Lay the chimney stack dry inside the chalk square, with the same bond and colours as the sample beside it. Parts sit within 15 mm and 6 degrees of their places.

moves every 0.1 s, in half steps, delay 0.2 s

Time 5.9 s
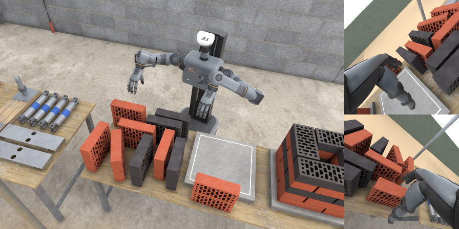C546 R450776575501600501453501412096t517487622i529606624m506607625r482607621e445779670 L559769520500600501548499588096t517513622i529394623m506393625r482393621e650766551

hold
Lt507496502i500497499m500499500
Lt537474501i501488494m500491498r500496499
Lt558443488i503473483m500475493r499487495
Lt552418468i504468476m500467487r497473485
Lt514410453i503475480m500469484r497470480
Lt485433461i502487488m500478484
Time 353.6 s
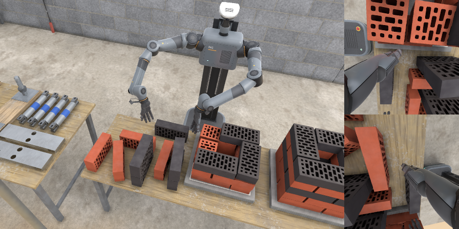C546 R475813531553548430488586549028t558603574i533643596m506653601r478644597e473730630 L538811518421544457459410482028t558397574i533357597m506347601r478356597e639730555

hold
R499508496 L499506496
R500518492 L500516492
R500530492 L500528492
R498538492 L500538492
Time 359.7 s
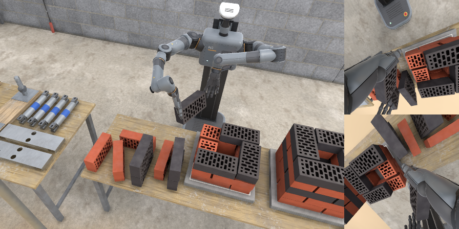C546 R540752508595531511470595491028t558603574i533643596m506653601r477651588e497718594 L579758548497543410521412458028t558397574i533357597m506347601r477348585e662689562

R541490518 L497484486488464521500
R529490520520510487500
hold
Lr504532530
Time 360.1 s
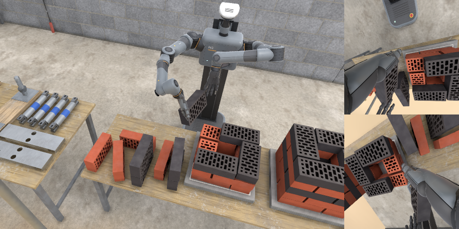C546 R546752508594528520474595485028t558603574i533643596m506653601r477651588e500718592 L581759551507544411527413459028t558397574i533357597m506347601r477348586e660689562

hold
hold
B500500502
B502500511
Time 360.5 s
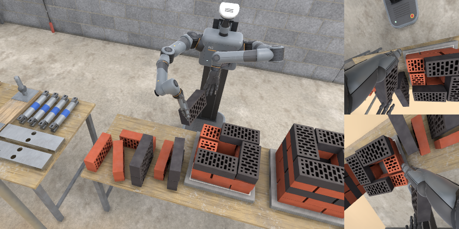C546 R545752508594528520475596485028t558603574i533643596m506653601r477651588e500719593 L581759552507544411528413459028t558397574i533357597m506347601r477348586e660689562

B506500528
R529490518 L497482470 B510500546
R534492513 L503484467 B512501560
R536492514 B514501566
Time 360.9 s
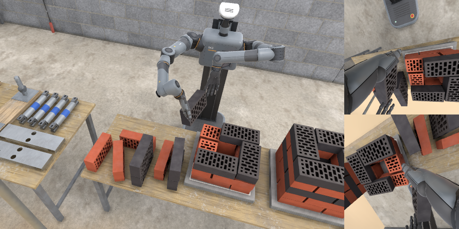C546 R552752504593528524475596484028t558603574i533643596m506653601r477651587e504718583 L585758550512544411530413461028t558397574i533357597m506347601r477348586e667689564

B514501565
L499480476483474516500 B513501557
R515488529 B510501546
L495480477 B506500530
